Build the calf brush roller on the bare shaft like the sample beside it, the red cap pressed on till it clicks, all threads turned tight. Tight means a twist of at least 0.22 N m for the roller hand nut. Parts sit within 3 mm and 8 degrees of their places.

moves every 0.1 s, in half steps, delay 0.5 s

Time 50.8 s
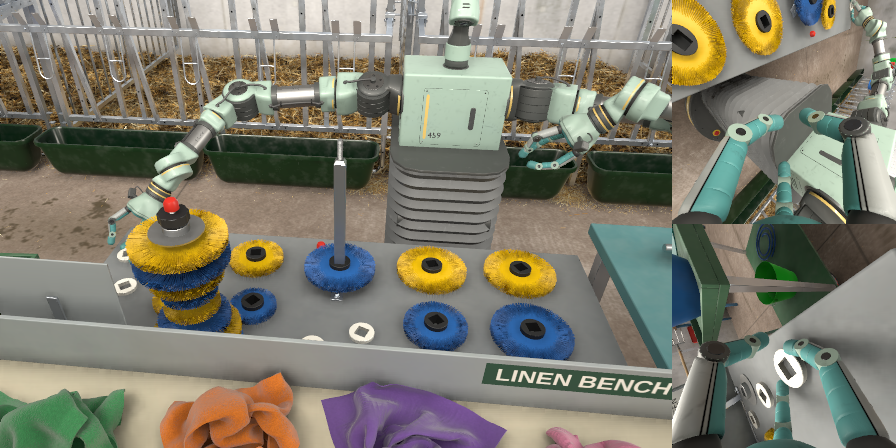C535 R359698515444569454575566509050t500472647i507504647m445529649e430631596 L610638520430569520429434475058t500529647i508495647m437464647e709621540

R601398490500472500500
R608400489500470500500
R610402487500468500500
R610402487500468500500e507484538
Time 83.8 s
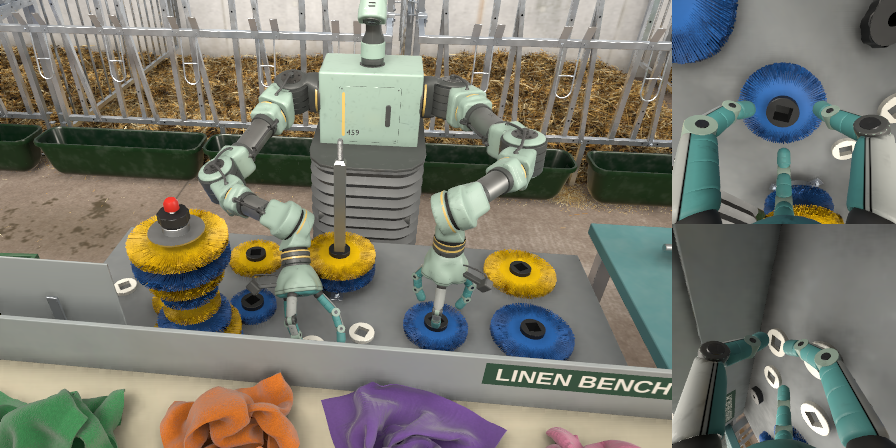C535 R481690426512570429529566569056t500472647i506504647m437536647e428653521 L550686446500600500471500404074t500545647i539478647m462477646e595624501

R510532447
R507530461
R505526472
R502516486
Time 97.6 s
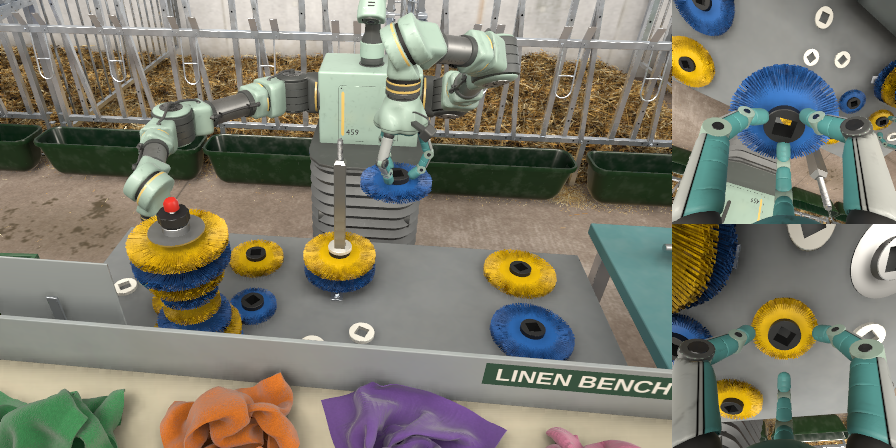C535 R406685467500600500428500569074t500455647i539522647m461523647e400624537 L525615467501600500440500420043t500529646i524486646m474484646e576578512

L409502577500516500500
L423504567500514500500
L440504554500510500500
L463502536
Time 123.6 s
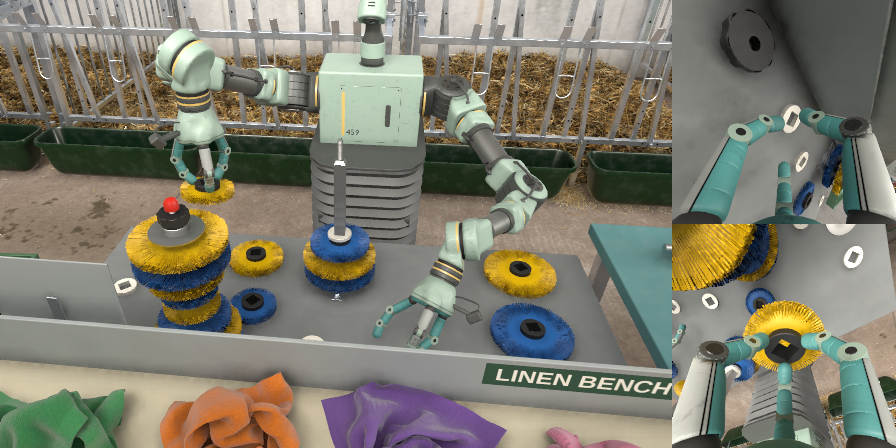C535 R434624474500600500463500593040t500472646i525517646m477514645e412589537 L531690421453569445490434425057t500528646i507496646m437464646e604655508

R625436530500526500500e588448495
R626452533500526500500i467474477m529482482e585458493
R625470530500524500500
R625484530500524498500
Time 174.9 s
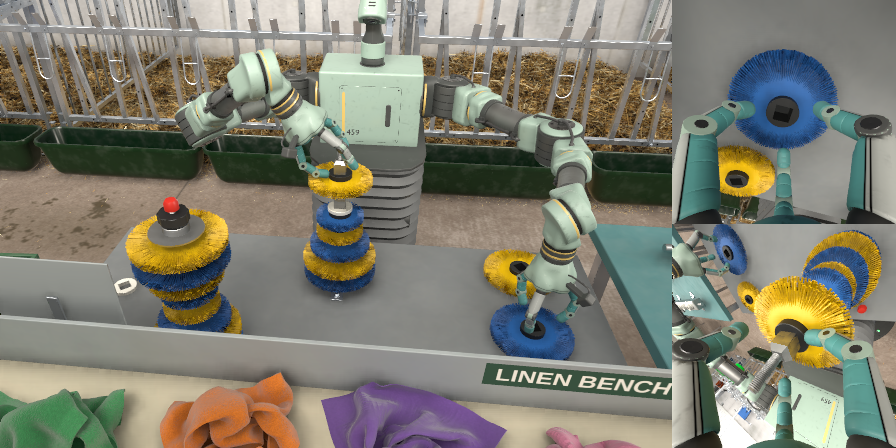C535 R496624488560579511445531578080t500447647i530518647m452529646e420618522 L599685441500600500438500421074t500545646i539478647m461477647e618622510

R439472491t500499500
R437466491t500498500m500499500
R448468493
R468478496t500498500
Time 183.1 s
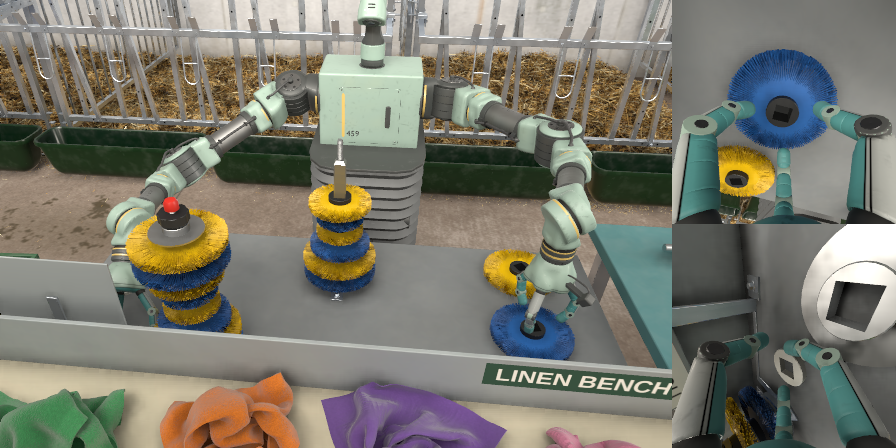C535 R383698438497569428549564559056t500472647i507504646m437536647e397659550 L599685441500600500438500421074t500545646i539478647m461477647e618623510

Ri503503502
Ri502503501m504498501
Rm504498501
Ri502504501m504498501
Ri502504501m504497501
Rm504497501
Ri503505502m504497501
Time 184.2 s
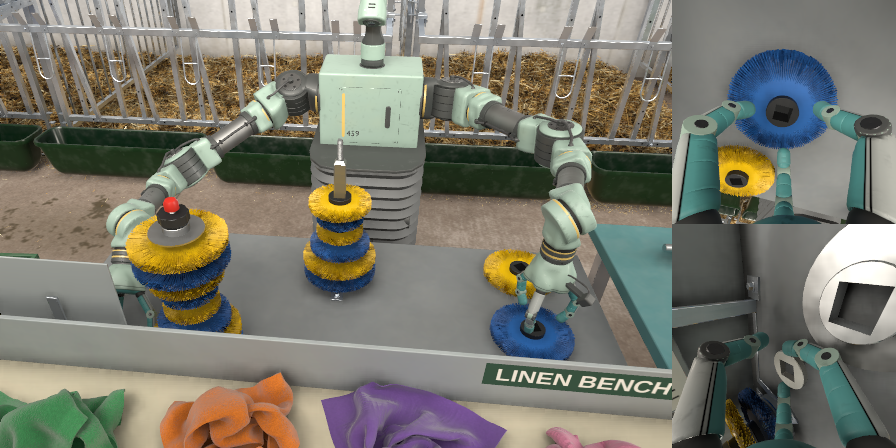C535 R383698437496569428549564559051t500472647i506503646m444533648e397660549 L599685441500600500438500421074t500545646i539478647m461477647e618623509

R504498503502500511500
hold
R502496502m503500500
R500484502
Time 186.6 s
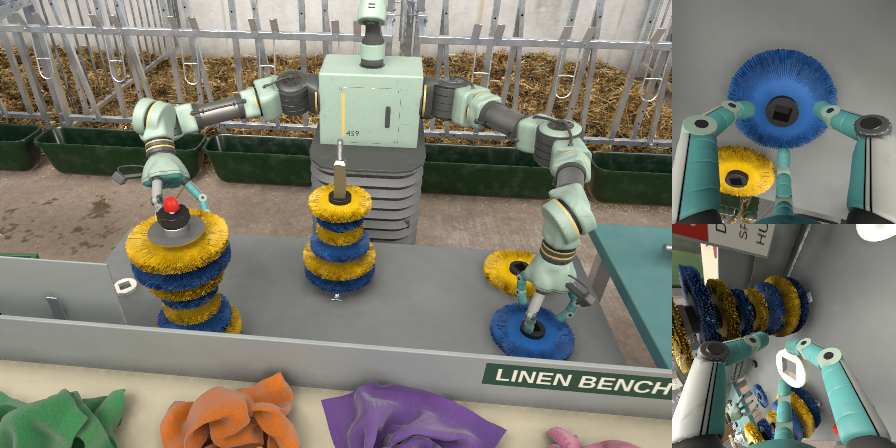C535 R415648470525569432516566573051t500472647i509506648m447532649e380638571 L599685441500600500438500421074t500545646i539478647m461477647e618623509

R612404512500462500500
R616410488500462500500
R617418470500464500500
R618424454500464498500
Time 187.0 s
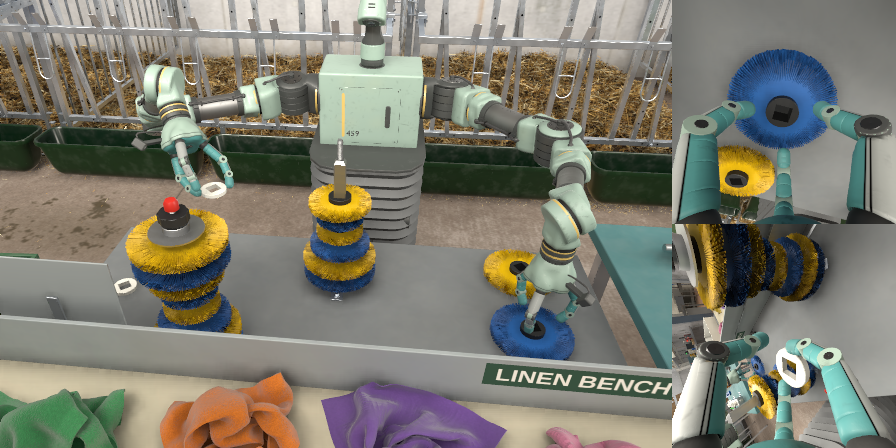C535 R427633482537569438502566575051t500472647i509506648m447532649e380632571 L599685441500600500438500421074t500545646i539478647m461477647e618623509

R618430444500466500500
R621438447500466500500
R623448457500468500500
R626460478498468500500
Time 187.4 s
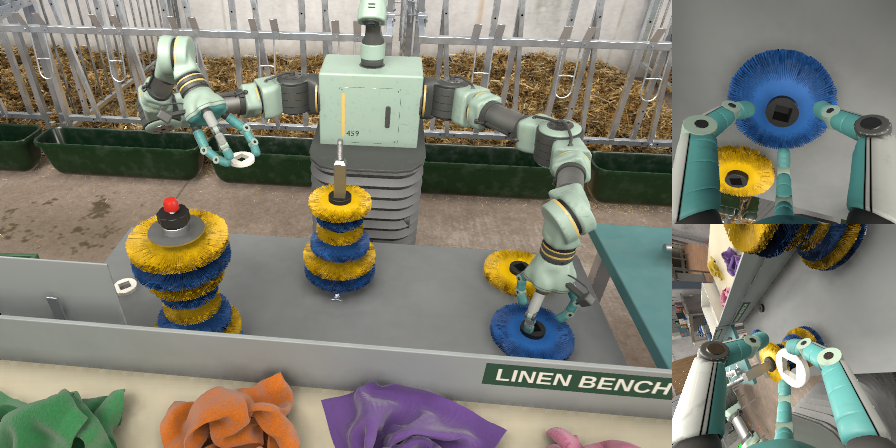C535 R444618486548570447487566574051t500472647i509506648m447532649e385625558 L599685441500600500438500421074t500545646i539478647m461477647e618623509

R626472500498468498500
R622486522498470500500
R612496534500472498500
R593500539500476500500
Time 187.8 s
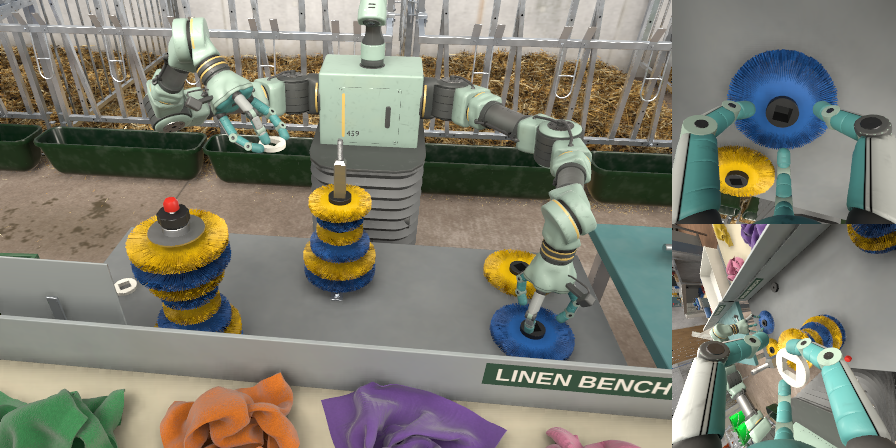C535 R463607478557570457473565571051t500472647i509506648m447532649e397616541 L599685441500600500438500421074t500545646i539478647m461477647e618623509

R569502533500482498500
R542502524e526512480
hold
hold
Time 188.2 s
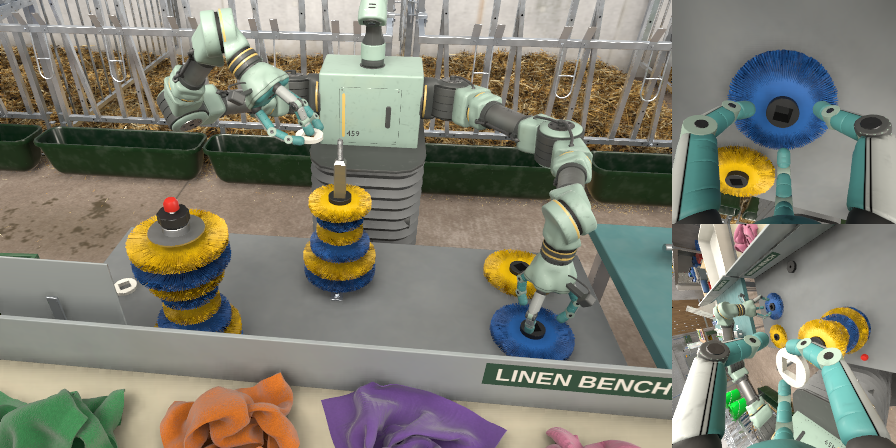C535 R483602476564570468461565565051t500472647i509506648m447532649e410610530 L599685441500600500438500421074t500545646i539478647m461477647e618623510

hold
hold
hold
hold
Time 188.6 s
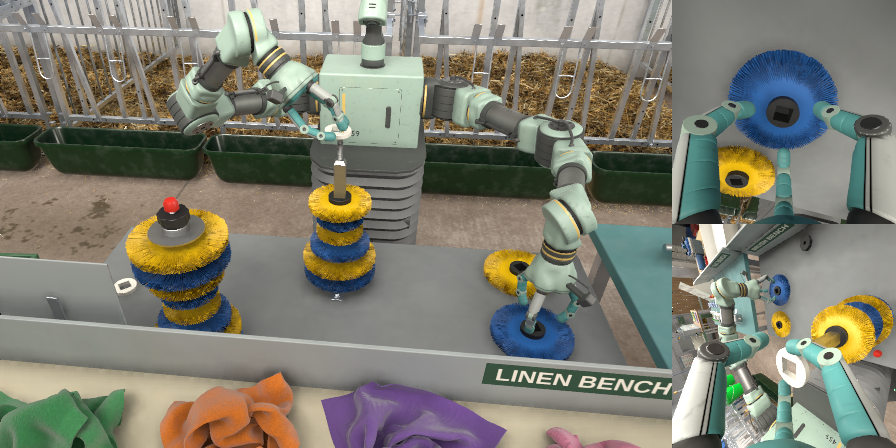C535 R496603481567570475454565560051t500472647i509506648m447532649e416610526 L599686441500600500438500421074t500545646i539478647m461477647e618623510

hold
R498498502
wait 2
R496510501498496500500
R496526499494494497500
R496552499
R498570500496496497500
R498574502
R500568502
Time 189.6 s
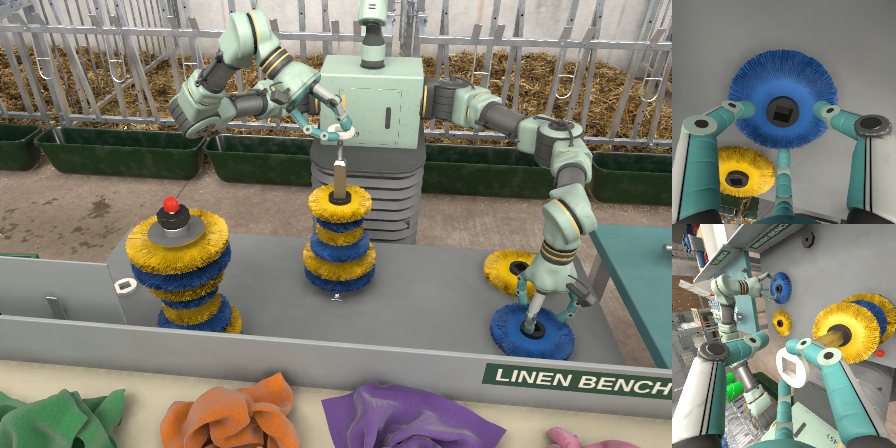C535 R497603481568569476454566560051t500472647i509506648m447532649e417611525 L599685441500600500438500421074t500545646i539478647m461477647e618623510

R499554504
R499546504
R499548504
R500560502
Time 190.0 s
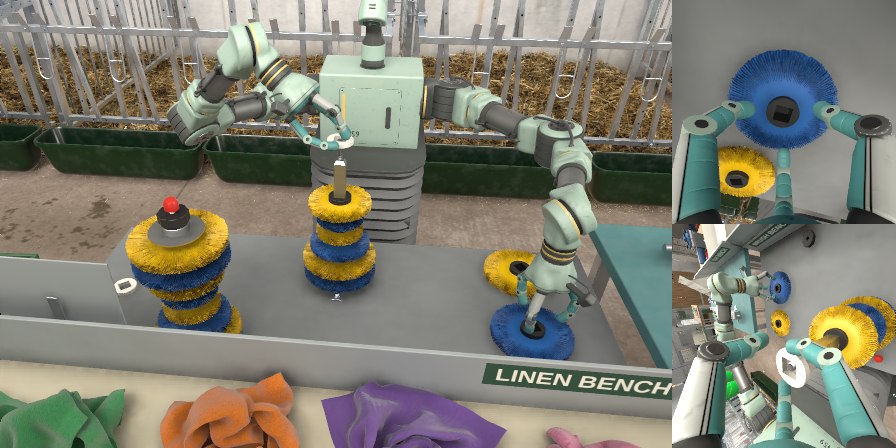C535 R496609481569568476453567557051t500472647i509506648m447532649e415617526 L599685441500600500438500421074t500545646i539478647m461477647e618623509

R500576502
R500586502
R497576504
R497558504
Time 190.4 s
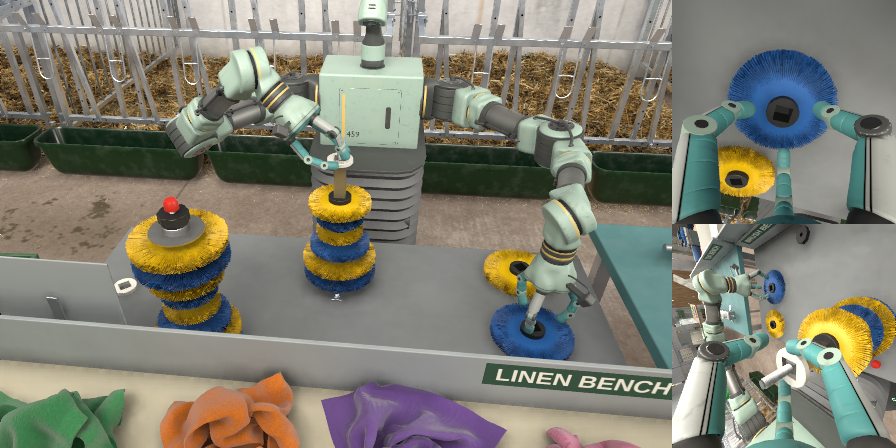C535 R496619481569568476453568557051t500472647i509506648m447532649e412625526 L599686441500600500438500421074t500545646i539478647m461477647e618623510

R499534504
hold
hold
hold
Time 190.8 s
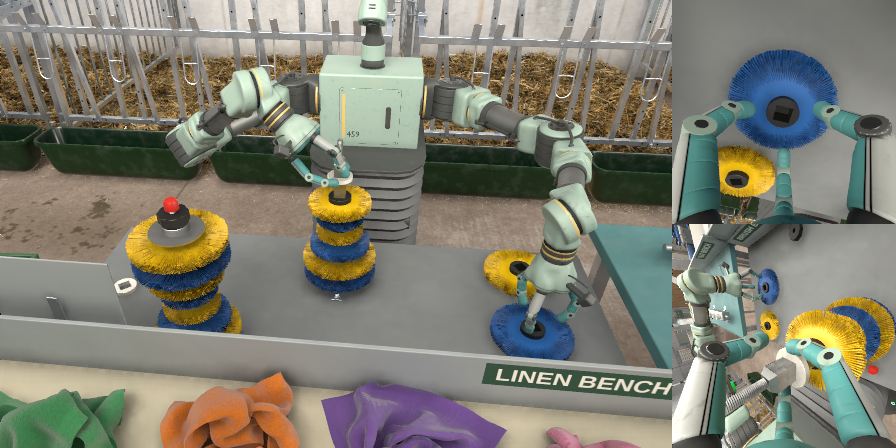C535 R496630481569568476453568557051t500472647i509506648m447532649e411633528 L599685441500600500438500421074t500545646i539478647m461477647e618623510

hold
Ri498497499m497502500
Ri498496499
Ri498495498m496503499
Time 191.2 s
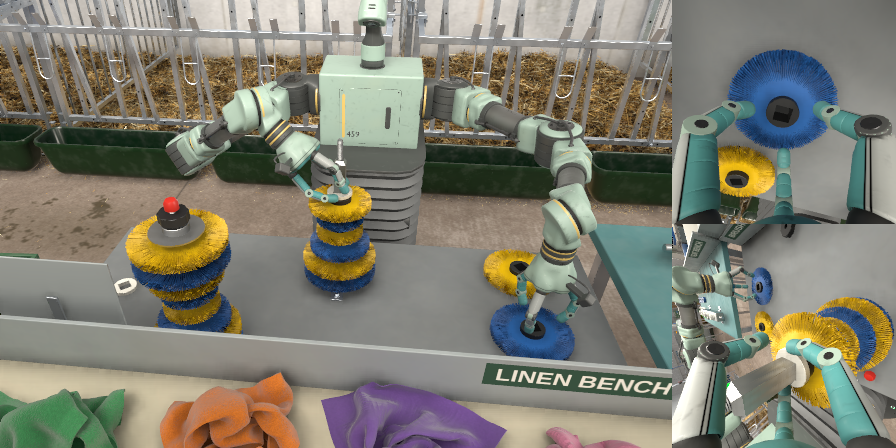C535 R496638481569568476453568557051t500472647i509506647m447532649e409638529 L599685441500600500438500421074t500545646i539478647m461477647e618623510

Ri498498499
Ri499501500m495502499
Rm495502499
Ri501502501m495502499
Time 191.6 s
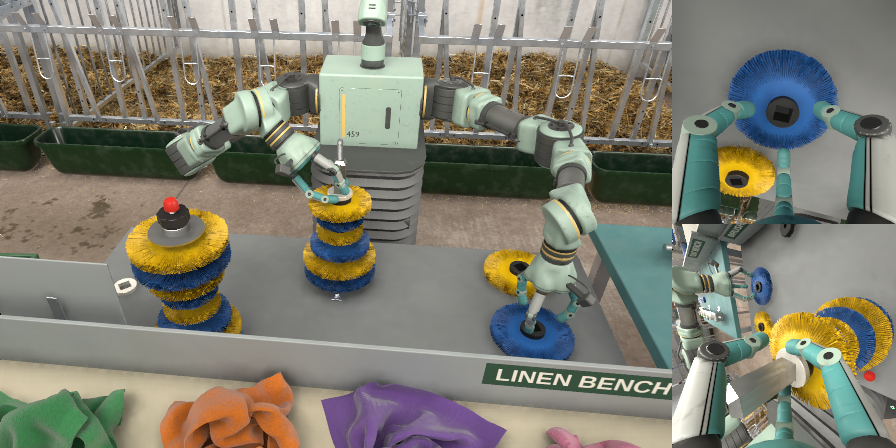C535 R496638481569568476453567557051t500472647i508505647m446532649e409638530 L599685441500600500438500421074t500545646i539478647m461477647e618623510

Ri501501500
hold
hold
R484492507 L499508504t500495500i496502500m504503500
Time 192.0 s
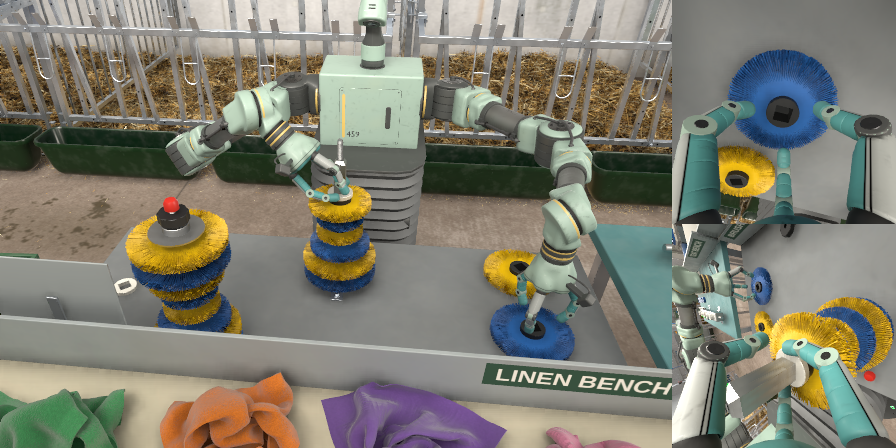C535 R496638481569568476453567557053t500472647i506503646m441535648e409638529 L599685441500600500438500421074t500545646i539478647m461477647e618623509

R465486514 L501518506
R435470525e464490530 L501534508t500495500i496503500m504503500
R411456533500502500500 L500542510t500495500i496503500m504502500
R388460535500510500500 L501542508t500495500i496503500m504502500
R374476534500522500500 L499534506t500495500i495502500m504502500
R369502529500536500500 L499520504t500495500i495502500m504502500
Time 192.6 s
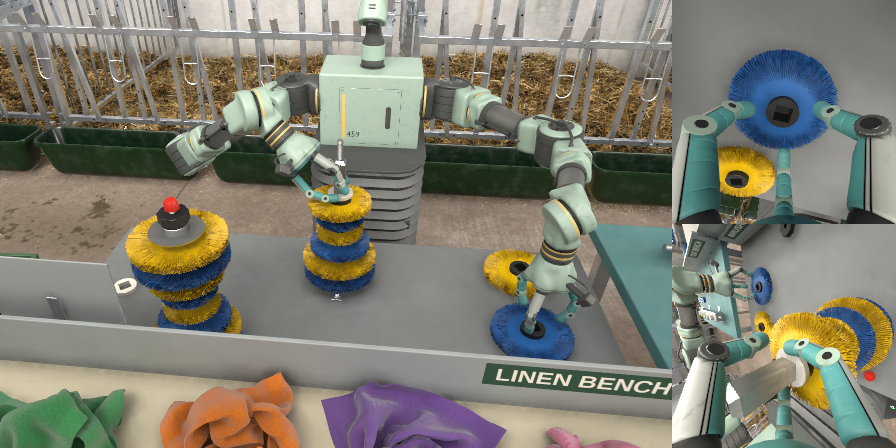C535 R496638481569568476453567557056t500472647i507504646m438537647e409638530 L599686441500600500438500421073t500544646i539478647m462478647e618623509

R370522523502544500500 Lt500495500i495502500m504503500
R373534520502550500500 Lt500495500i496503500m504503500
R375540516502552500500 L499500504t500495500i496503500m504502500
R377542517500552500500 Lt500501500i496503500m504502500
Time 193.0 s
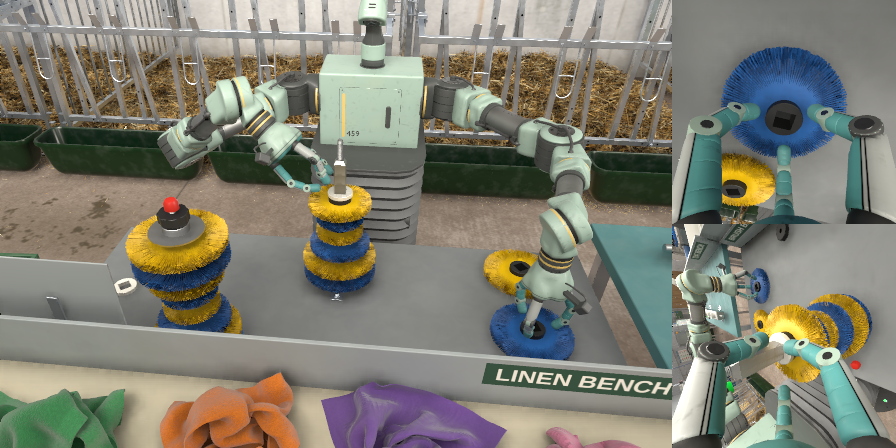C535 R484633485569568475454568558056t500472647i507504646m438537647e402636536 L599692442500600500438500421061t500538647i534481647m467481647e619626510

R379542517500552500500 Lt500499500i499500500m501500500
R379544515500552502500 L502500502t500488496i486508495m514508495
R381548515502552502500 Lt500476491i474514487m526515487
R384552514502552500500 Lt500470485i465520478m535520478
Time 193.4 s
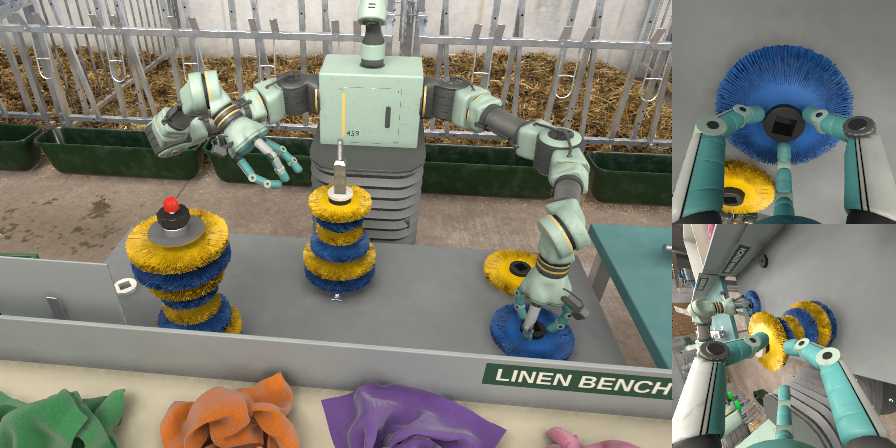C535 R464635488563568462467567566056t500472647i507504646m438537647e389637552 L599694442500600500438500421049t500532647i528483647m471484647e619628510

R386556514502552500500 L502496502t500471486
R388558514500552500500 L502482502t500472486i467520479
R390562515500552500500 L499462504m534521479
R392566515500552500500 L493432507500496500500
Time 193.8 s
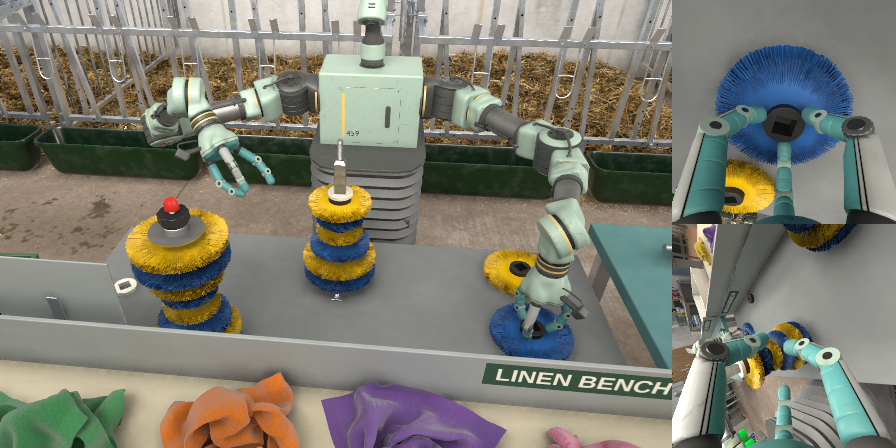C535 R444642490549568446487567573056t500472647i507504646m438537647e380639570 L599694442500600500438500421046t500531647i526485647m473485647e619628510

R394570515502552500500 L482408511500492500500
R396574514502552500500 L460392519500482500500
R398578512502552500500 L440386530500474500500
R398578512500552502500 L422386537500468500500
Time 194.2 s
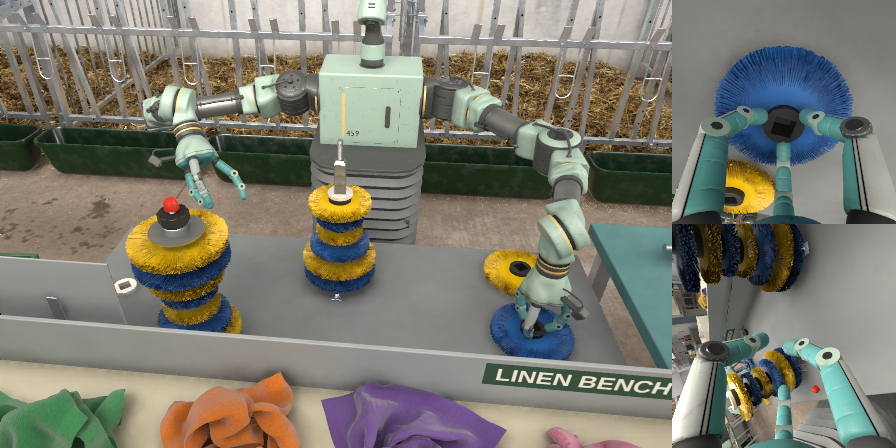C535 R425651492532569435508567574056t500472647i507504646m438537647e376637588 L599694442500600500438500421043t500528646i525485646m474484646e619628510

R398580512500552502500 L415388542500464500500
R398578512500552500500 L413390543500462500500
R400578513500552500500 L411390543500462500500
R405576511502552500500 L411390543500462500500
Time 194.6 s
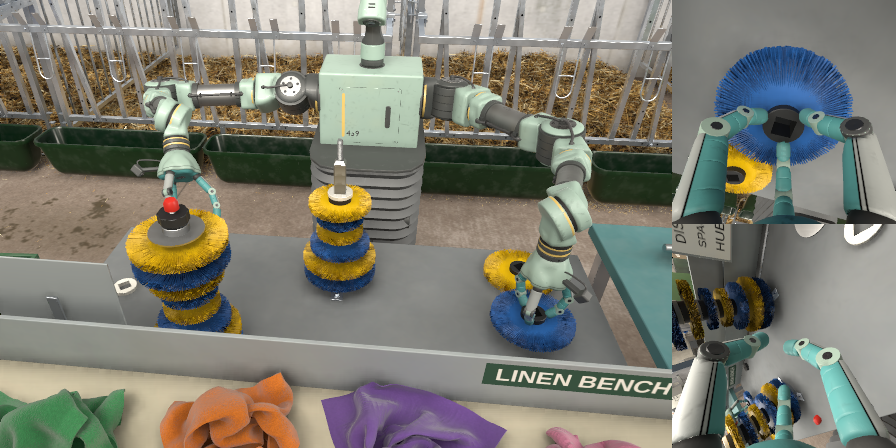C535 R408662493513569429529566569056t500472647i507504646m438537647e374629600 L597683443500600500441500419043t500528646i525485646m474484646e619621510

R411572510502548500500 L411390543500462500500t500473487m533522479
R425558509500540500500 L411390543500462500500
R444542508500530500500 L413390543500462500500
R466524506500520502500 L413388543500462500500
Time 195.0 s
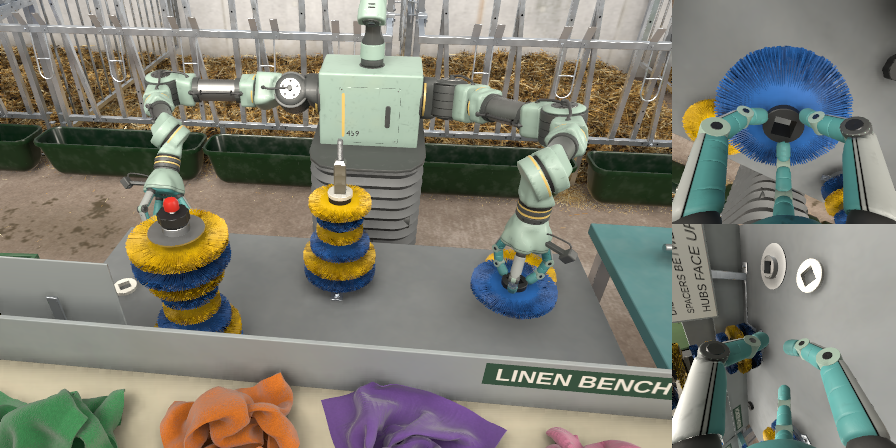C535 R391675495493569428547566559056t500472647i507504646m438537647e375626604 L584666449500600500457500410043t500528646i525485646m474484646e618612511

L415386544500462500500
L415386542502462500500
R500496502500500500500 L417384542502462502500
R502496502 L420384540500462502500
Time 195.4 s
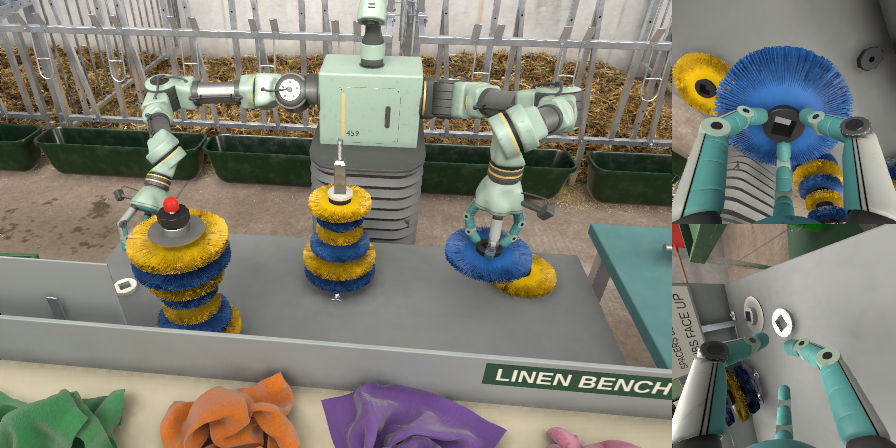C535 R376687496475570433561565545056t500472647i507504646m438537647e375630603 L570649455500600499476500403043t500528646i525485646m474485646e613602511

L422382539500462502500
L422382539500462500500
L420386540500462500500
L411400543500460500500
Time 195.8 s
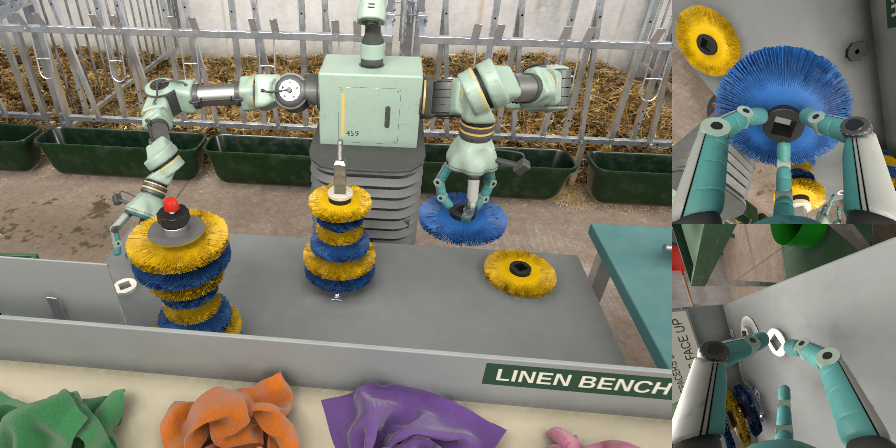C535 R371690496469570435564566540056t500472647i507504646m438537647e375632602 L556632461501600500497500400043t500528646i525485646m474485646e603591511

L404418548500460500500
L397444551500462500500e400476517
L393468552500464500500e408486514
L391486554500466500500e415496511
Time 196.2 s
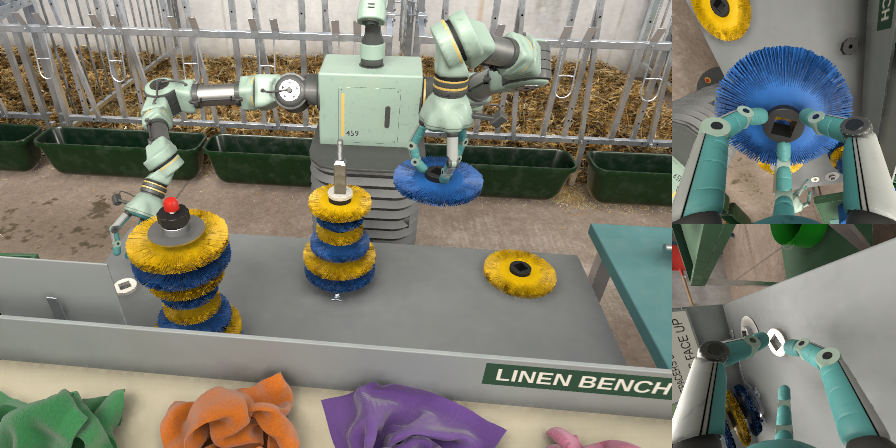C535 R371690496469570435564566540056t500472647i507504646m438537647e375632602 L544614467500600500518500402043t500528646i525485646m474485646e591580514

L393498552500466500500e417498510
L393502554500468500500e417504510
L399504551500470500500e417508510
L415504544500476502500e427508509
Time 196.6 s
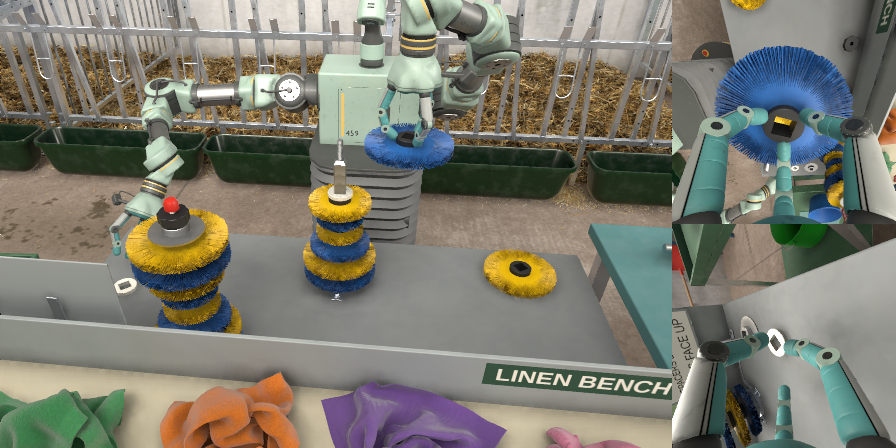C535 R371690497469570435564566540056t500472647i507504646m438537647e375632602 L529600474500600500538500408043t500528646i525485646m474485646e575570518

L435502533500480502500e439508509
L462500522
L483498513
Li467519479m533523478
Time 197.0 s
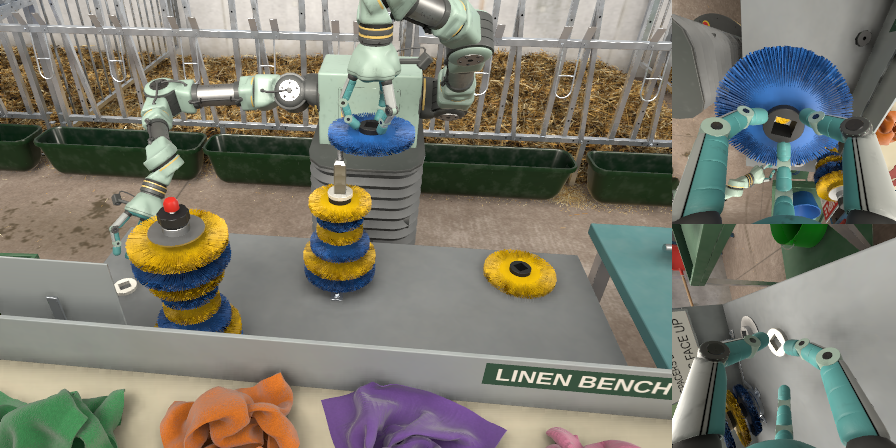C535 R371690496469570435564566540056t500472647i507504646m438537647e375632602 L511599482501600500555500416043t500528646i525485646m474485646e563570520

hold
hold
hold
hold
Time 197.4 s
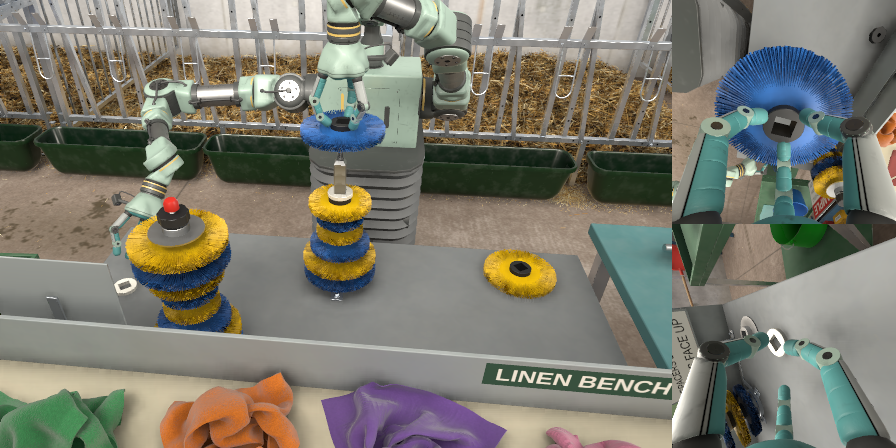C535 R371690497469570435564566540056t500472647i507504646m438537647e375632602 L499600487500600500564500423043t500528646i525485646m474485646e553571521

hold
R504496501 L508498503
hold
hold
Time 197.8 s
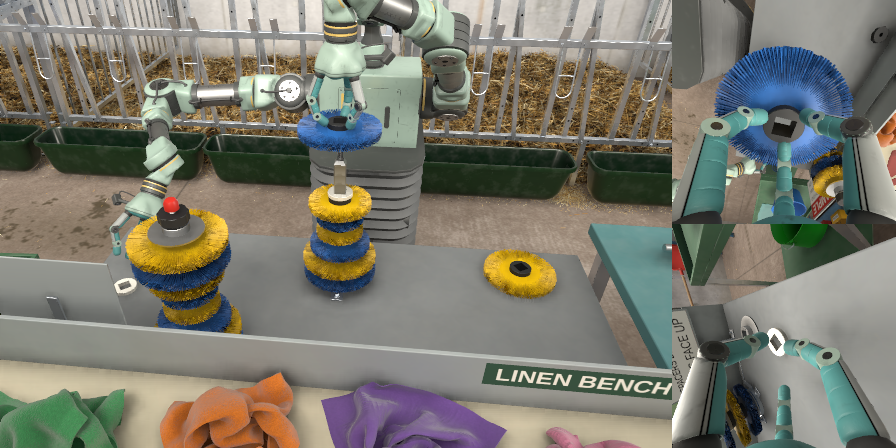C535 R371690497469570435564566540056t500472647i507504646m438537647e375632602 L498600488500600500565500424043t500529646i524485646m473485646e553571522

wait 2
L502514502
L500532502498500502500
L500560502i468520480
L502576502
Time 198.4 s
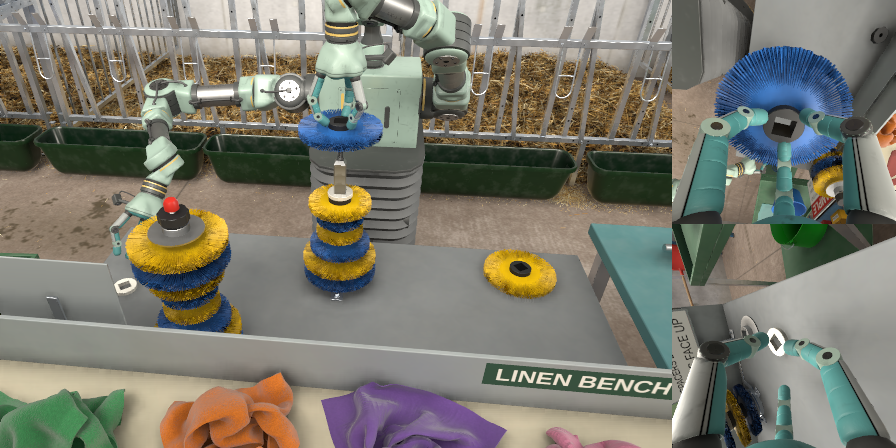C535 R372690496469570435564566540056t500472647i507504646m438537647e375632602 L499600488500600500565500424043t500529646i524485646m473485646e554571521

L504578503
L504572503
L504562503
L502558502
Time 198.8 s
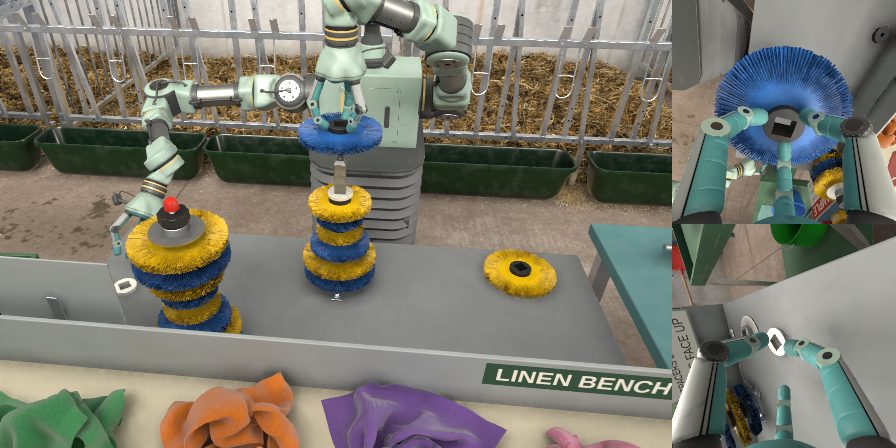C535 R372690496469570435564566540056t500472647i507504646m438537647e375632602 L498602488500600500565500424043t500529646i524485646m473485646e554572520

L504566503
L502576502
L504572503
L502558502
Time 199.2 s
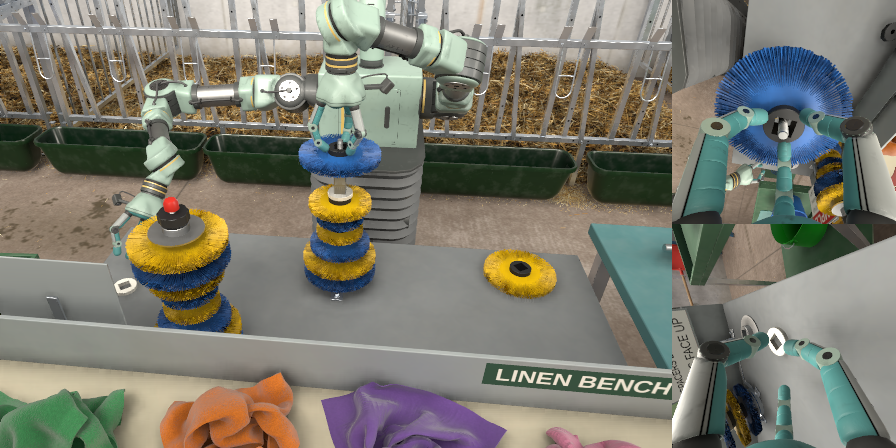C535 R372690496469570435564566540056t500472647i507504646m438537647e375632602 L498615488499600499565500424043t500529646i525485646m473485646e560580513

L502534502
L502516502
hold
hold
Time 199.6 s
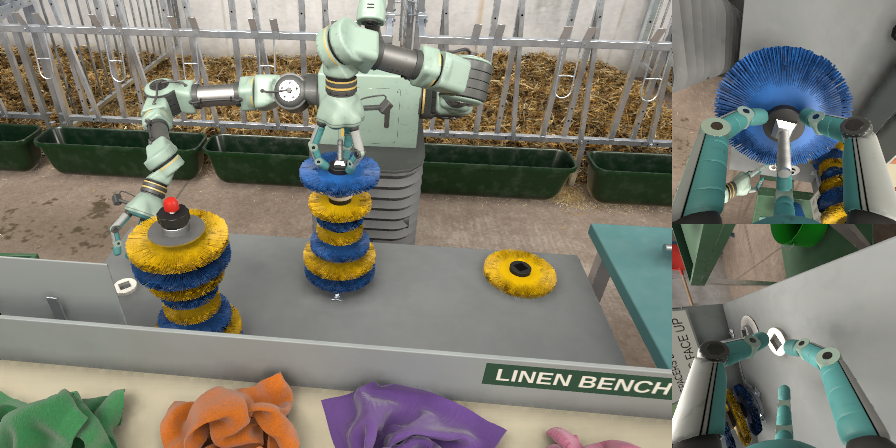C535 R372690496469570435564566540056t500472647i507504646m438537647e375632602 L498626488499600499565500424043t500529646i525485646m474485646e563588508

R502496502
hold
L504498503t500486495i483511492m518512492
Lt500501500i499500500m501500500
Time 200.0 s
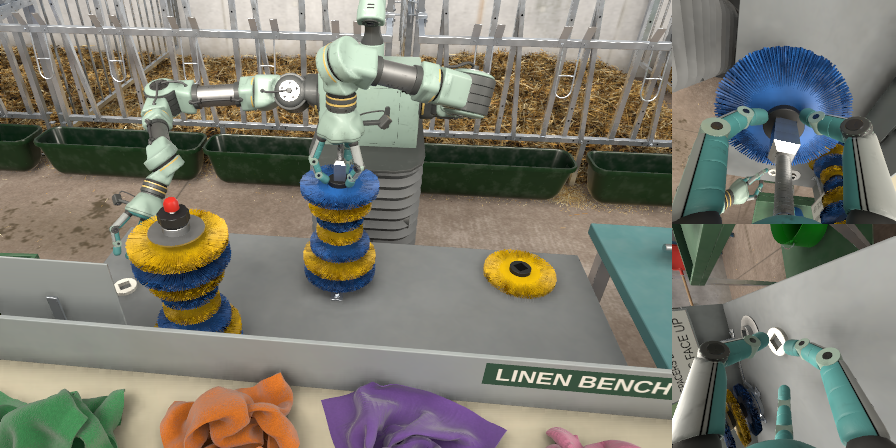C535 R372690496469570435564566540056t500472647i507504646m438537647e375632602 L498632488499600499565500424043t500529646i525485646m474485646e564593505

L504500503t500501500i501499500m499499500
Lt500502500i502499500m498499500
L502488502t500503500i503498500m497499500
L502472502t500508500i507496500m494497500
L502444502t500512500i511494500m490494500
L502414502t500510500
L502390502i506497500e468426543
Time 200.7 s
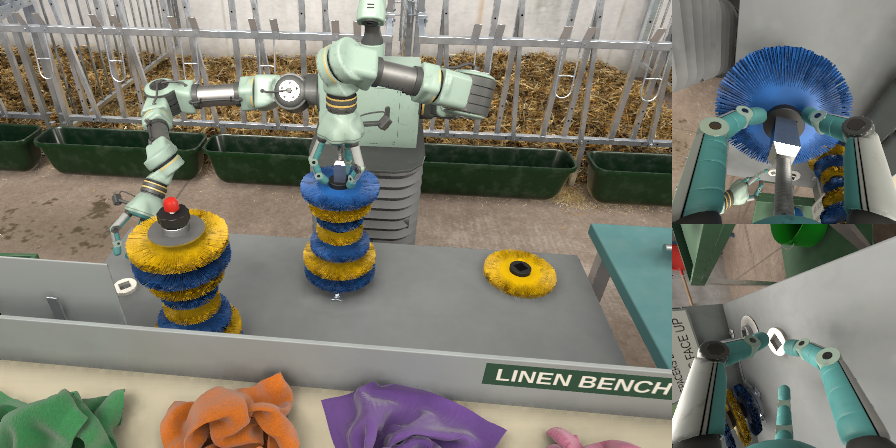C535 R372690496469570435564566540056t500472647i507504646m438537647e375632602 L499632488499600499565500424047t500531646i526484646m472484647e564594505

L502376502t500503500i503499500e460418552
L503384505e458424553
L503404505
L504434503
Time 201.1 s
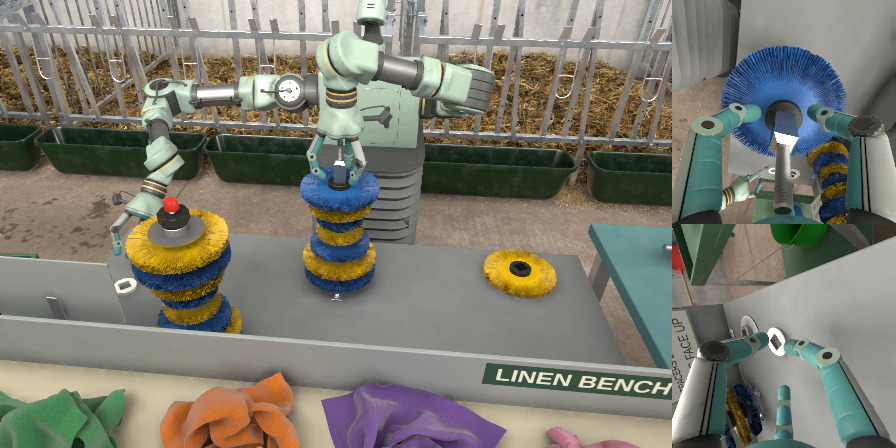C535 R372690496469570435564566540056t500472647i507504646m438537647e375632602 L499628488499600499565500424065t500541646i534480646m465480647e564591506

hold
hold
hold
hold
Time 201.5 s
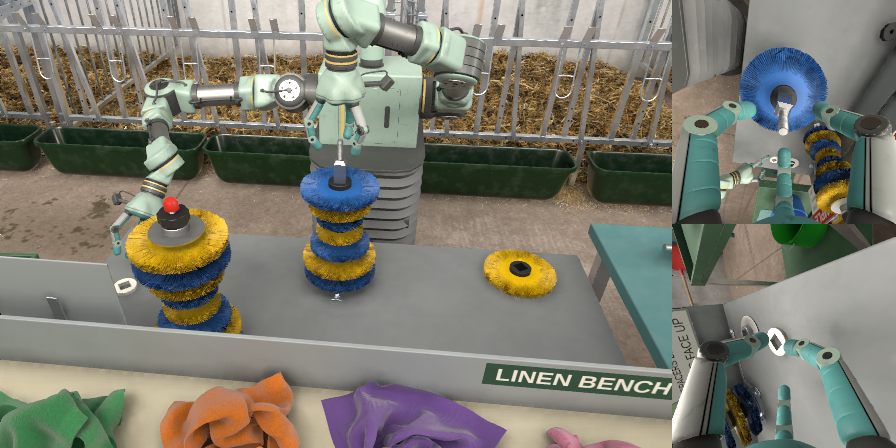C535 R372690496469570435564566540056t500472647i507504646m438537647e375632602 L498610488499600499565500424073t500545646i538478646m461478646e559579514

R496502489
R488508476498500498500
R479518456497502495500
R472524442497502495500 L502498502
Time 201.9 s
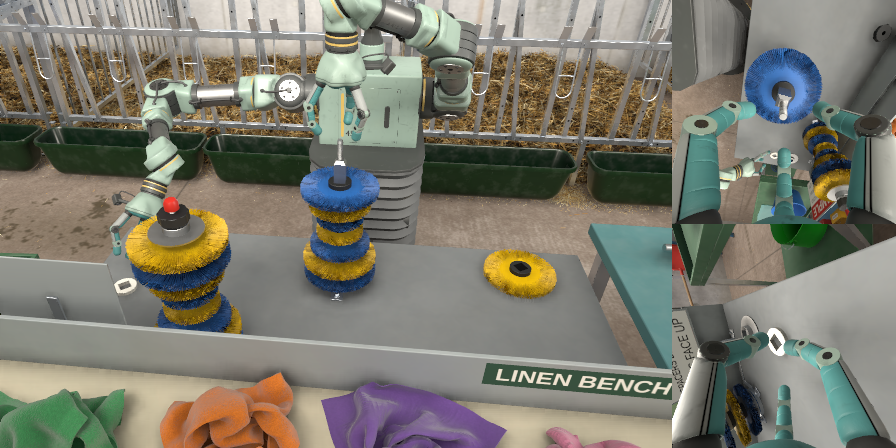C535 R372690496469570435564566540056t500472647i507504646m438537647e375632602 L498604487499600499565500424073t500545646i538478646m461478646e556574518

R472528440497502495500
R477530447
R482528462498500498500
R488524474
R494516487
